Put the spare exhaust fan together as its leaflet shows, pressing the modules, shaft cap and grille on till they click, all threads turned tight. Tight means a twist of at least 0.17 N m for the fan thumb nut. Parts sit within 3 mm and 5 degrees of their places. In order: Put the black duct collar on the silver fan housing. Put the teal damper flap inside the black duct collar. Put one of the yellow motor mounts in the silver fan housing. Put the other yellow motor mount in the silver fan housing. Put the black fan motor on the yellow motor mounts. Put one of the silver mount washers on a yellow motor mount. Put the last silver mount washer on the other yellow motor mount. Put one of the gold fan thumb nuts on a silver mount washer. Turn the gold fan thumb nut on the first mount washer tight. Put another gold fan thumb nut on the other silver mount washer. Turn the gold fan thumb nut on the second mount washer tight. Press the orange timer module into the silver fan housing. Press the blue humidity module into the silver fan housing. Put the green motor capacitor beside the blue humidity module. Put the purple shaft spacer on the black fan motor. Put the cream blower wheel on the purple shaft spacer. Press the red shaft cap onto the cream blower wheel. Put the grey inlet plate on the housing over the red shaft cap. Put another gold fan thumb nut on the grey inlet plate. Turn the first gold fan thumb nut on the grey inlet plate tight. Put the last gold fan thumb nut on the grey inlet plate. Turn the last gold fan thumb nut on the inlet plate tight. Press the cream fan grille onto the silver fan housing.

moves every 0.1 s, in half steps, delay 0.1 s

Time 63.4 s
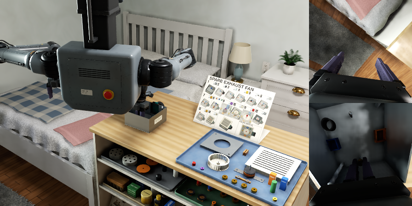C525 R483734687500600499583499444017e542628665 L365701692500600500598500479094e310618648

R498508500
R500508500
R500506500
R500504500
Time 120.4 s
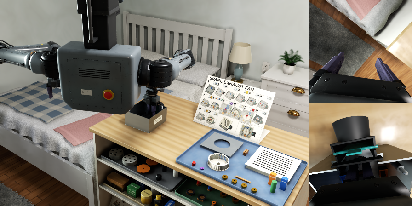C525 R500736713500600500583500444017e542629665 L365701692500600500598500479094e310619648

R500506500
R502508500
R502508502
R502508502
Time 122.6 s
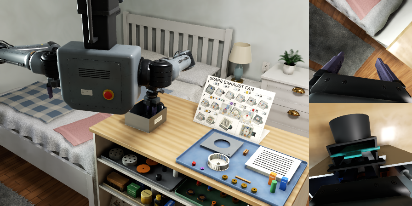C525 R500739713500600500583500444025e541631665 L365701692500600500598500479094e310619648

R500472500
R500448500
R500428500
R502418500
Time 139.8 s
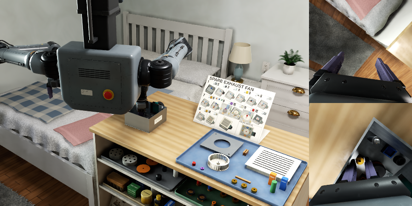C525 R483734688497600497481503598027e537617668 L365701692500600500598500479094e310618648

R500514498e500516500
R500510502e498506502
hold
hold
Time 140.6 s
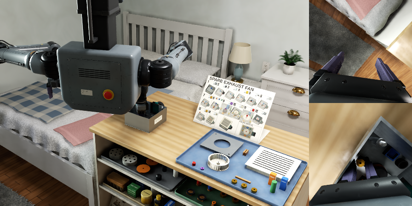C525 R483736687497600496481503598027e537619668 L365701692500600500598500479094e310618648

hold
hold
R500500500500506500500
R500502500498544498500
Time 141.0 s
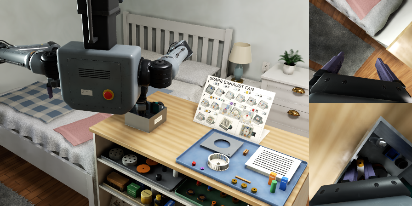C525 R483736687497600497482503598022e537619668 L365701692500600500598500479094e310618648

R500502500498582496500
R500502500496600496500
R500502500496604498500
R500502500496604498500
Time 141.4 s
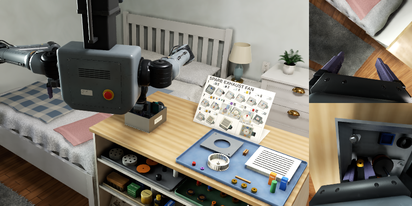C525 R483737687498600497542504591022e540624666 L365701692500600500598500479094e310618648

R500502500496604496500
R500502500496604496500e506524494
R500502500496602498500
R500502502496604498500
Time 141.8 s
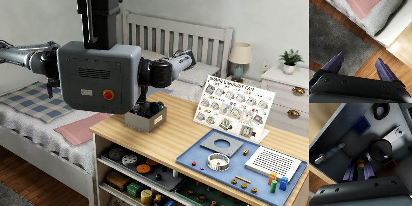C525 R483737687498600496597503525022e543631664 L365701692500600500598500479094e310618648

R500502502496604496500
R500502502496604496500
R500502500498602496500
R502502500498602496500e504524492
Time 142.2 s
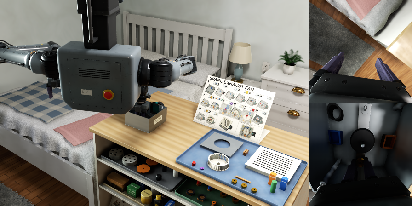C525 R483737687497600496591501458022e545636663 L365701692500600500598500479094e310618648

R502502500496604496500
R502502500496602496500e500500500
R502502500496602496500
R502502500496602496500e496500502
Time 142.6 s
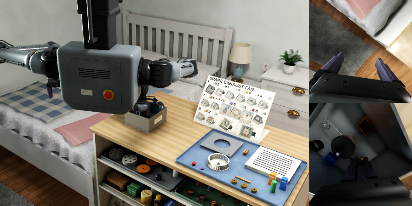C525 R483737687497600497535498406022e546640661 L365701692500600500598500479094e310618648

R502502500494604496500e492496506
R502502500494604496500e496502502
R502502500496602496500e496502502
R502502500496602496500
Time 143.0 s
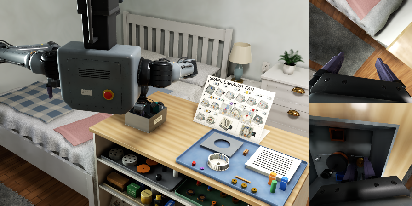C525 R483737687497600497458496409022e546640661 L365701692500600500598500479094e310618648

R502502500494604496500e494498504
R502502500496604496500e496496504
R500502500496596498500
R500502500498558498500
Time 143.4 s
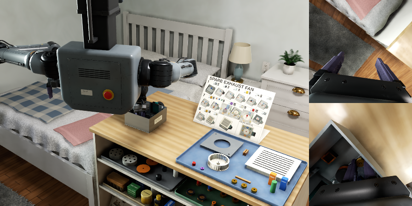C525 R483737687497600497404496473022e546641661 L365701692500600500598500479094e310618648

R500502500498520500500
hold
R500502500500500500500
hold
R500502500500500500510
R500502500500500500505
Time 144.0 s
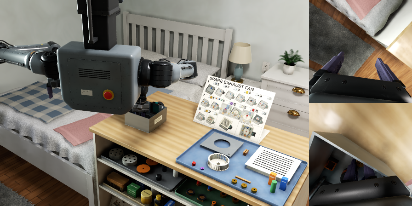C525 R483737687497600496402497482022e546642661 L365701692500600500598500479094e310618648

hold
R500502500500498500500
hold
hold
R500498500
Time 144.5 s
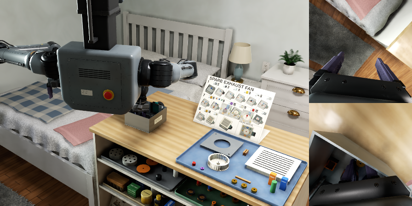C525 R483737687497600496402497482027e546642661 L365701692500600500598500479094e310618648

R502488500e500484504
R502480502e502474506
R502486502e500476506
R500496502500492500500e498482506
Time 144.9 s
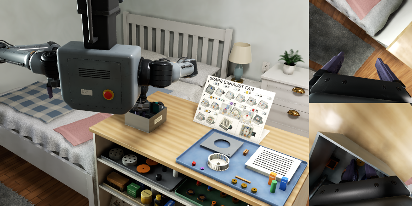C525 R483735687497600496402497481027e546639661 L365701692500600500598500479094e310618648

R500498502502456502500e498480506
R500500500502418504500
R500500500502402504500
R500500500502398502500
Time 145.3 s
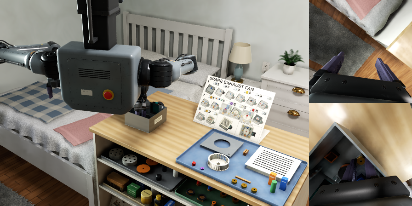C525 R483734688497600496413496451027e546635662 L365701692500600500598500479094e310618648

R500498500504396502500
R500500500504398504500
R500500500502398504500
R500500500502398504500
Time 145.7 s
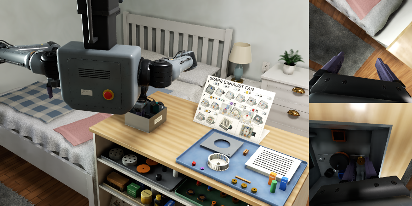C525 R483734688497600496473496404027e544630664 L365701692500600500598500479094e310618648

R500500500504398504500e490470507
R500500500504396502500
R500500500502396502500
R500500500502398504500
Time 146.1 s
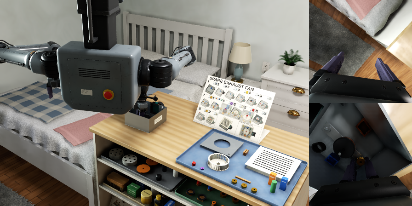C525 R483734688498600496558498418027e541623666 L365701692500600500598500479094e310618648

R500500500502398504500e483468509
R500500500504396504500
R500498500504398504500
R500498500502398504500
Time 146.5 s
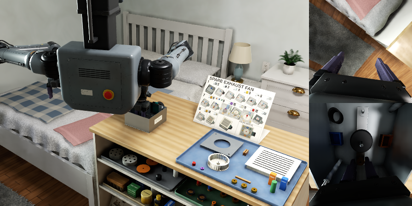C525 R483734688498600496596501473027e538618667 L365701692500600500598500479094e310618648

R500500502502398504500e494494502
R500500502504398504500e498500500
R500500500504398504500e500500500
R500500500504396502500e502500500
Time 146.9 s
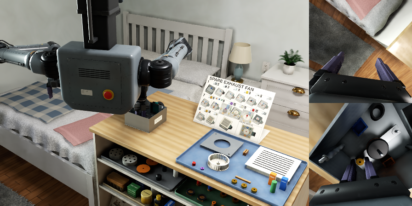C525 R483734688498600496582504557027e536615668 L365701692500600500598500479094e310618648

R500500500502396502500e502502500
R500500498502398504500e504504498
R500498500502398504500e500496500
R500500500502404502500e496498502
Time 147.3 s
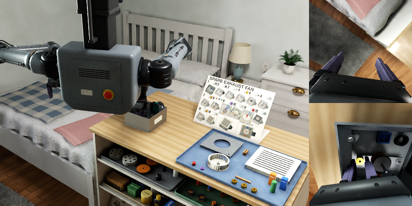C525 R483734688498600496517504598027e536615668 L365701692500600500598500479094e310618648

R498502500502442502500e506508498
R498506498500480502500
R500510496
R500512500
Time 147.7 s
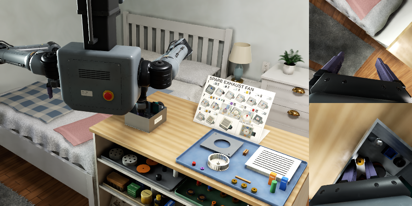C525 R483735687497600496481503598027e537617668 L365701692500600500598500479094e310619647

R500512500
hold
R500502500
R500500500500500500473
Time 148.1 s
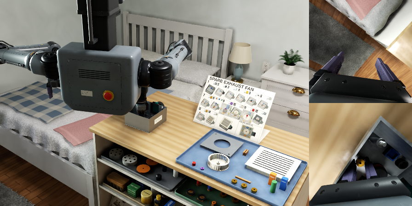C525 R483737687497600496481503598027e536618668 L365701692500600500598500479094e310619648

hold
R500500500
hold
hold
hold
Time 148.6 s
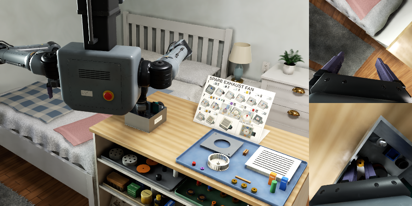C525 R483737687498600496481504598023e536618668 L365701692500600500598500479094e310619648

R500500500500508500500
R500500500500544498500
R500500500498582496500
R500502500498598496500
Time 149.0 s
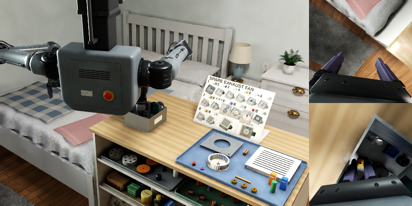C525 R483737687498600497505503600022e538621667 L365701692500600500598500479094e310619648

R500502500496602498500
R500502500496604498500
R500502500496602496500
R500502502496602496500
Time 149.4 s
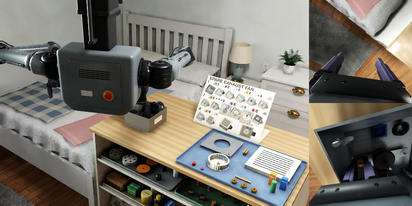C525 R483737687498600497566504575022e541626666 L365701692500600500598500479094e310619648

R500502502496604498500
R500502502496604498500
R500502502496602498500e509524490
R500502502498602496500
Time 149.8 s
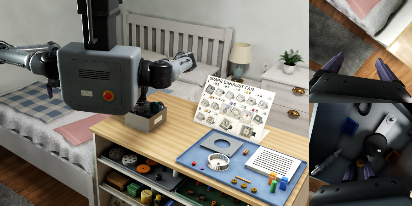C525 R483737687498600496600503506022e544633664 L365701692500600500598500479094e310619648

R500502502498604496500
R502502502496604496500
R502502502496602496500e502522494
R502502502496602496500e496502502
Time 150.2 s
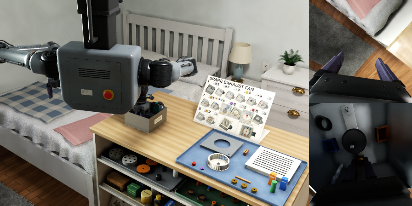C525 R483737687497600496575500434022e546639661 L365701692500600500598500479094e310618648

R502502500496602496500
R502502500496604496500e498504500
R502502500496604494500e494498504
R502502500494602496500e492502504
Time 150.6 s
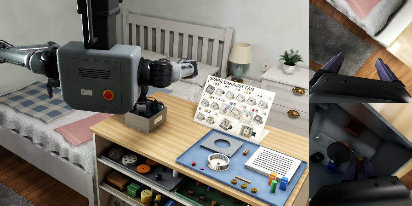C525 R483737687496600497506497400022e546640661 L365701692500600500598500479094e310618648

R502502500494602496500e496494504
R502502500496604496500
R502502500496602496500e500500500
R502502500496602498500e498496502
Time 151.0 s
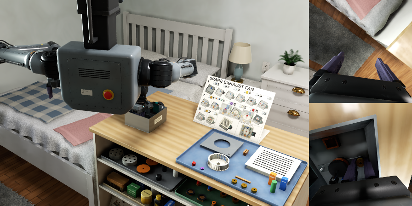C525 R483737687497600497434496425022e546641661 L365701692500600500598500479094e310618648

R502502500496596498500
R502500500496560498500
hold
R500500500500502500500
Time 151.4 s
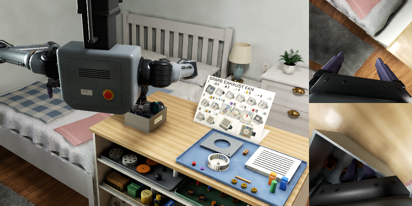C525 R483737687497600497402497480022e546641661 L365701692500600500598500479094e310618648

hold
R500500500500500500500
R500500500500500500510
R500500500500500500505
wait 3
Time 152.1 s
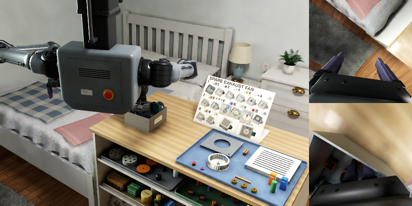C525 R483737687497600496402497481022e546642661 L365701692500600500598500479094e310618648

hold
hold
R502490500
R502480500
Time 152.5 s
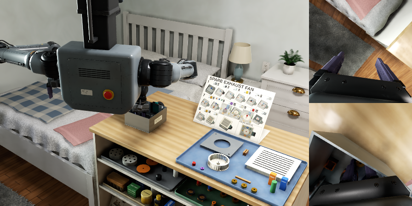C525 R483737687497600496402497481027e546642661 L365701692500600500598500479094e310618648

R502484502
R500496502500494500500
R500500502502456502500
R500500502502418502500e493476510
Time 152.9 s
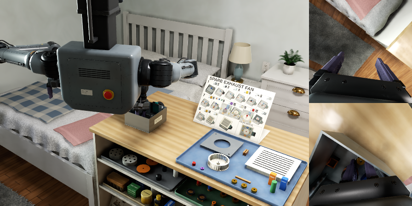C525 R483734687497600496403496475027e547640661 L365701692500600500598500479094e310618648

R502500500502400502500
R500500500502398504500
R500500500502398504500
R500498500504396504500e491470510
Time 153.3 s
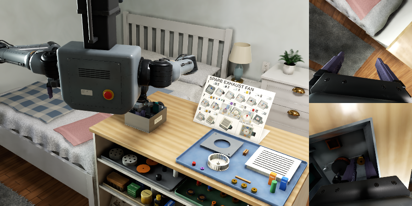C525 R483734688497600496446495416027e546635662 L365701692500600500598500479094e310618648

R500500500504396504500
R500500500502398504500
R500500500502398502500
R500500500504398502500e483468511
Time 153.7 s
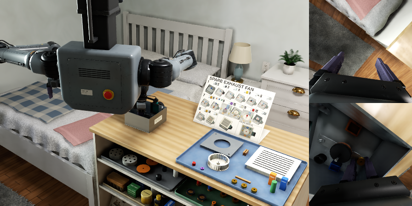C525 R483734688497600496521496402027e544630664 L365701692500600500598500479094e310618648

R500500500504396504500
R500500500502396504500
R500498500502398504500
R500498500502398504500e483466509
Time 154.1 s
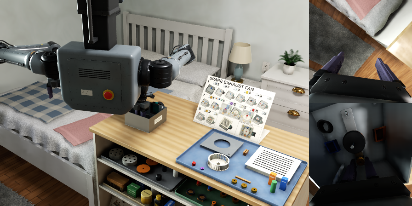C525 R483734688497600496584500447027e541623666 L365701692500600500598500479094e310618648

R500500500504398504500
R500500500504398504500
R500500500504398502500e490484503
R500500500502396502500
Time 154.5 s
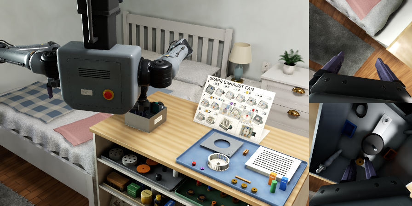C525 R483734688498600496598503521027e537617668 L365701692500600500598500479094e310618648

R500500498502396504500e498500500
R500498502502398504500
R502500500502398504500e506506498
R498500502504398504500
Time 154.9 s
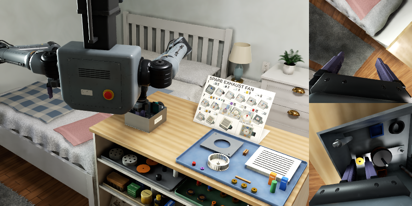C525 R483734688498600496554504584027e536615668 L365701692500600500598500479094e310618648

R500502500504398504500e500500500
R500500500502404504500e506504498
R500502498502440502500e506510498
R498504496e506516498 Le500500500
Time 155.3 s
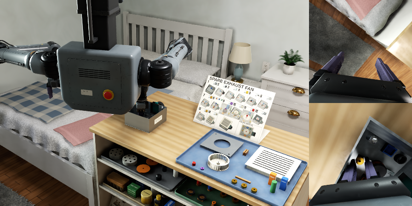C525 R483735688497600496485503599027e536616668 L365701692500600500598500479094e310618648

R498510498500498500500e504514500
R500516498e498516500
R500508502
R500506500
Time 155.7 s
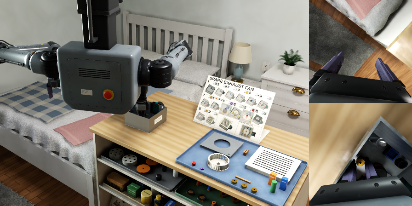C525 R483737687498600497481503598027e537619668 L365701692500600500598500479094e310618648

hold
hold
R500500500500500500473
hold
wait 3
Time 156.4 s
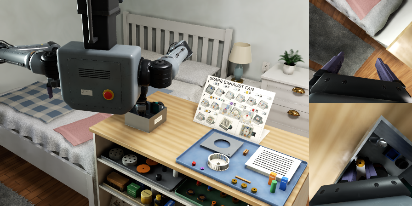C525 R483737687497600497481503598026e537619668 L365701692500600500598500479094e310618648

hold
R500500500500508500500
R500500500498544498500
R500500500498582498500
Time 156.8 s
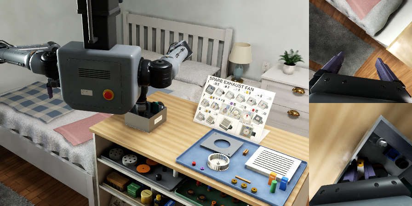C525 R483737687497600497484503599022e537619668 L365701692500600500598500479094e310618648

R500500500496598496500
R500502500496602496500
R500502500496604496500
R500502500496604498500
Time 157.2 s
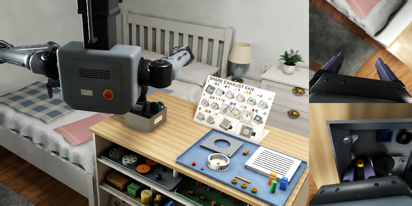C525 R483737687498600497550504586022e541626666 L365701692500600500598500479094e310618648

R500502500496602498500e510526493
R500502502496602498500
R500502502496604498500
R500502502496604496500
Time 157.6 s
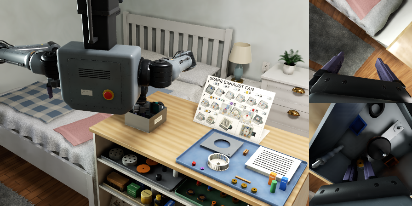C525 R483737687498600496597503526022e543632664 L365701692500600500598500479094e310618648

R500502502496602496500
R500502502498602496500e509522490
R502502502498604496500
R502502500496604496500
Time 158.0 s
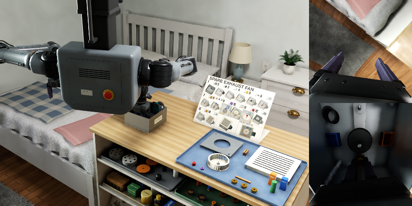C525 R483737687497600496586501450022e545638662 L365701692500600500598500479094e310618648

R502502500496602496500e498504500
R502502500496602496500
R502502500496602496500e498498502
R502502500494604496500e494494506
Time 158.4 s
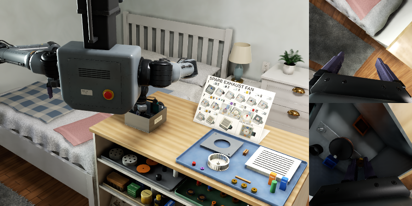C525 R483737687497600497526498403022e546641661 L365701692500600500598500479094e310618648

R502502500494604496500e494500504
R502500500494602496500e496500502
R502500500494602496500e496506500
R502500500496602496500e498496502
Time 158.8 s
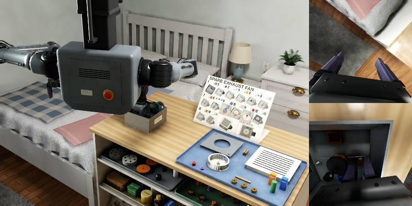C525 R483737687497600497442496419022e546641661 L365701692500600500598500479094e310618648

R502500500496604496500e498498502
R500500500496596498500
R500500500498560498500
hold
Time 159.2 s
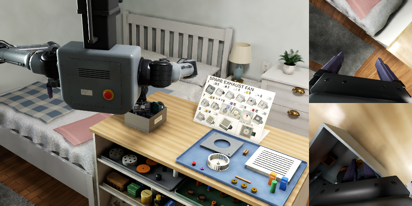C525 R483737687497600497404497473022e546641661 L365701692500600500598500479094e310618648

hold
hold
R500500500498500500510
R500500500498500500505
R500500500500500500500
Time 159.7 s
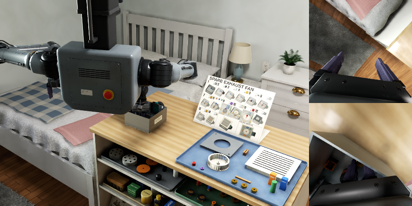C525 R483737687497600496402497482022e546642660 L365701692500600500598500479094e310618648

hold
hold
hold
R500494500
